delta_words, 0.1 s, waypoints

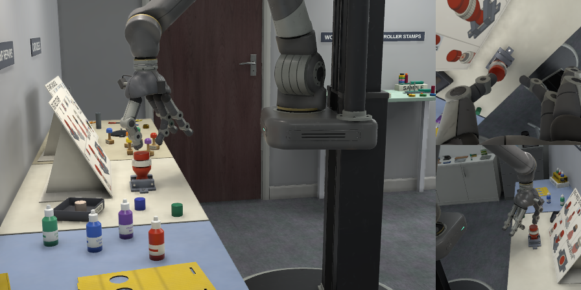R -179 276 1470, 1 100 1, 68 -2 73, 47, tips 0 -36 176, 30 115 165, 0 34 178, -30 115 165. Camera 399, 0 20 98, 100 1 0

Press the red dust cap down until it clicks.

R right 8 down 12 away 8 cw 1 open 1t500500500i500506495m500501500r500506495
